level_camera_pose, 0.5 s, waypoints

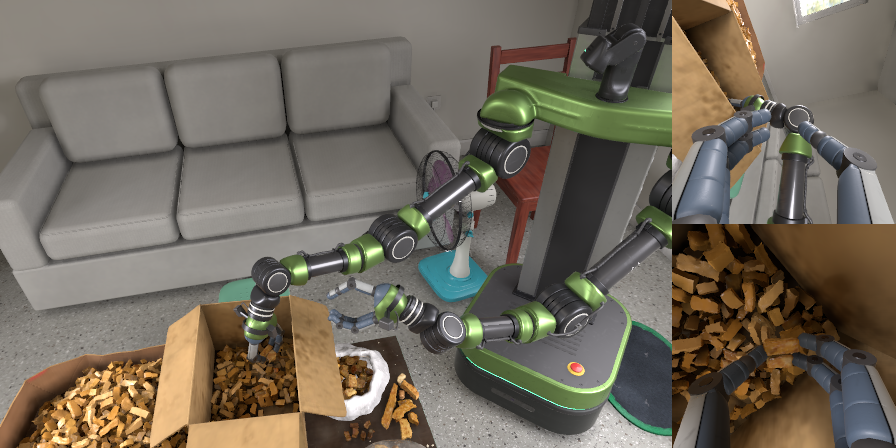R -219 1008 810, 3 99 13, 56 -12 82, 27, tips 0 -26 145, 12 23 146, -12 14 147. L -38 778 740, -99 10 10, -6 -94 34, 30, tips 0 24 145, 12 -23 146, -12 -23 146. Camera 1078, -3 60 80, 100 5 0
R445752452503599513556488582027t500500500i500500500m500500500 L491694435401510510494406534030t500500500i500500500m500500500

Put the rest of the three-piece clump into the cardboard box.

R445760452503599513556488582012t500507498i500497499m500495499 Lt500501500
